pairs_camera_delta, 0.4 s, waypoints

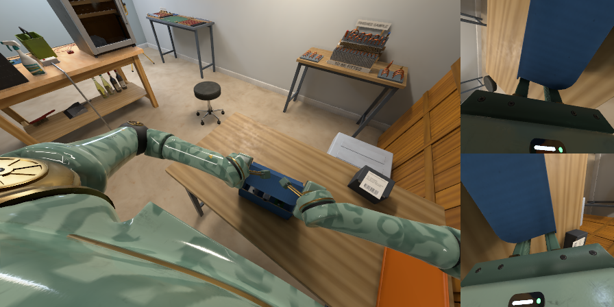R 257 153 542, 29 13 95, 43 -90 0, 26. L 60 69 610, 26 12 96, -36 93 -2, 26. Base. Camera 663, 0 -63 -78

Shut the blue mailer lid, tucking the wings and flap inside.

R: position x=-12 y=+37 z=+16 rotation rx=-0.2 ry=-0.5 rz=-0.9 grip=-1 | L: position x=-9 y=+37 z=+15 rotation rx=-0.2 ry=+0.4 rz=+1.1 grip=-1 | base forward=+0 left=+0 turn_left=+0.0
